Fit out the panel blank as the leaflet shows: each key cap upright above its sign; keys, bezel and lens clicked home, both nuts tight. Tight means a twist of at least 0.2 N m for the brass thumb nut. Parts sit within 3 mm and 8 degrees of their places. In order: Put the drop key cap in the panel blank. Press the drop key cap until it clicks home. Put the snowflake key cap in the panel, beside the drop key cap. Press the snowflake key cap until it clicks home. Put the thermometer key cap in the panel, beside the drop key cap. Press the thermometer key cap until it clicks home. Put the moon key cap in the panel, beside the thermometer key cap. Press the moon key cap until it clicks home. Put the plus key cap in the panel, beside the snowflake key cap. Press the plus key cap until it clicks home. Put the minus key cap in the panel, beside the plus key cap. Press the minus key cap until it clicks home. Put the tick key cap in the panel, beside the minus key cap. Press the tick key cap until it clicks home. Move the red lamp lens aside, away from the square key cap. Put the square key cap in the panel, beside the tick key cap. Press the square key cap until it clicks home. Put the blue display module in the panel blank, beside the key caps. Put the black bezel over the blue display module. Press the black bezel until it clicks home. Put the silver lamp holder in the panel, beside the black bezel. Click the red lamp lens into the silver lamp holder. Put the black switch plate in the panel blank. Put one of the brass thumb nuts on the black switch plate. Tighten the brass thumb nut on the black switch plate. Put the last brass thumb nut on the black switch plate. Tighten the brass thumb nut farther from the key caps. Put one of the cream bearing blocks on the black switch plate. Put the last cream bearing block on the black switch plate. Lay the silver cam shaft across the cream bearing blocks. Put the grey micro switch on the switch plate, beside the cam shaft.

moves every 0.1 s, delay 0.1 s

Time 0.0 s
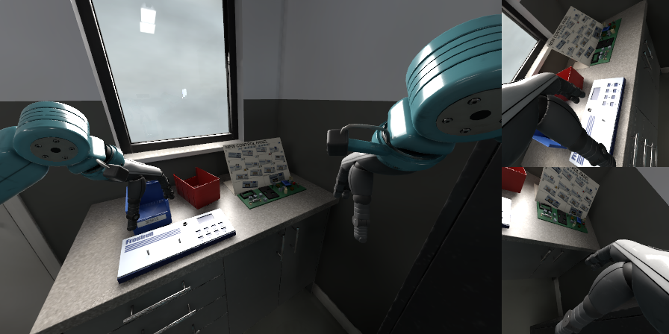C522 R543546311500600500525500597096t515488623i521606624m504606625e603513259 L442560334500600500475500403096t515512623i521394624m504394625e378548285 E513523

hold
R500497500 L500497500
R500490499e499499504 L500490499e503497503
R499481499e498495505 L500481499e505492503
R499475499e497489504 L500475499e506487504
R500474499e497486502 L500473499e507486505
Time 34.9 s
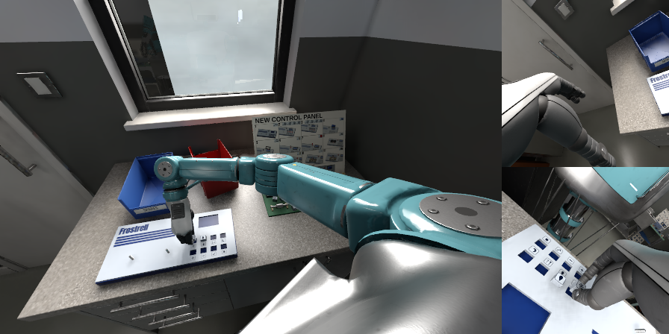C541 R453626313500600500516500401002t515535624i516560625m507545563e514571326 L377553260500600500558500419096t515512623i521394624m504394625e373547184 E463541

hold
R500501501499499500500
R500503502497499500500
R500505502495498500500
R500506501
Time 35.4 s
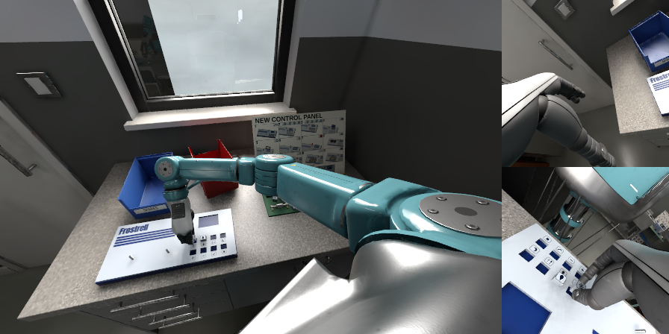C541 R453627314500600498517498402002t515535624i516560625m507545563e513572325 L377553260500600500558500419096t515512623i521394624m504394625e373547184 E463541

R500506501498499499500
R500506500
R500504500500500500500
hold
hold
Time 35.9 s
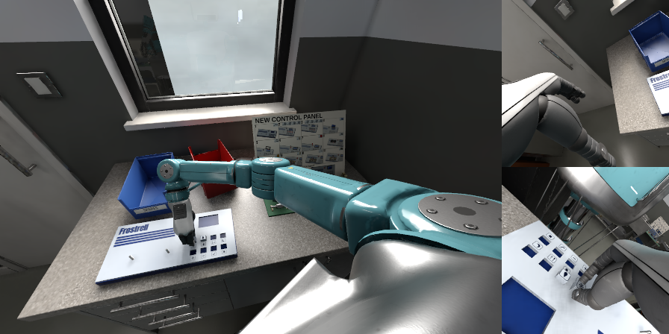C541 R453629314500600495519495402002t515536624i516560625m507545563e512573324 L377553260500600500558500419096t515512623i521394624m504394625e373547184 E463541

Rt502511497i502489497
R500501500t501505499i501495499
Rt500499500i500501500
R500500500
R500499500t500498500i500501500
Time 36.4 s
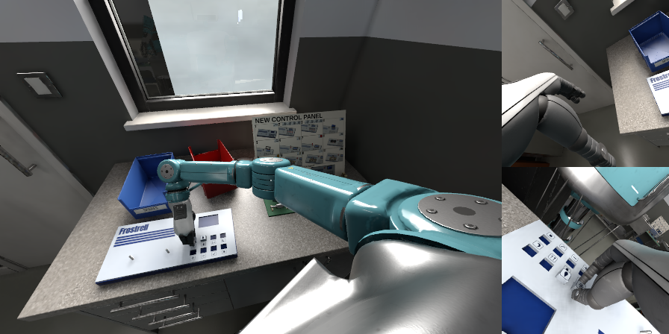C541 R453629314500600495519495402004t515535624i516562626m507545563e512573324 L377553260500600500558500419096t515512623i521394624m504394625e373547184 E463541

R500498500t500498500i500502500
R500494500t500496500i500504500
R500491501
R499491504501500500500t500496500i499502500m500499504
R497493508503500500500t500497500m500499506
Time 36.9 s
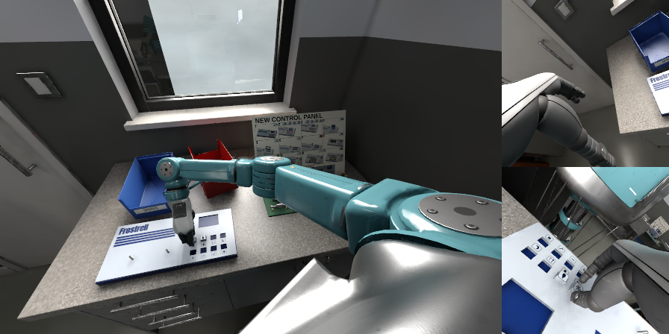C541 R453627314500600495519495402010t515530624i516566626m507545563e512571325 L377553260500600500558500419096t515512623i521394624m504394625e373547184 E463541

R496497510504500500500
R496501509504500500500
R498505505m499500502
R500506502m499500502
R500507500
